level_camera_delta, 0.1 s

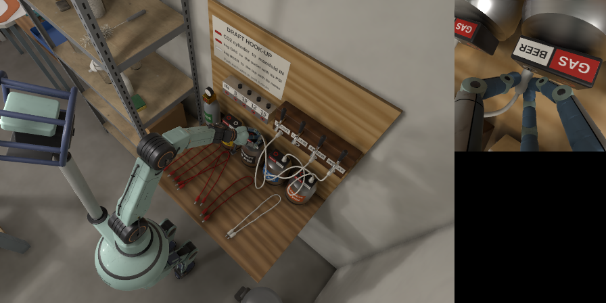R 151 1194 753, 81 52 25, -28 -3 96, 6, tips 0 -22 145, 2 2 147, -7 2 148. Base. Camera 1444, 0 87 49, 100 0 0

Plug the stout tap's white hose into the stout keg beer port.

R502511501500500502534t500530483i464478461m540478459 B500500500
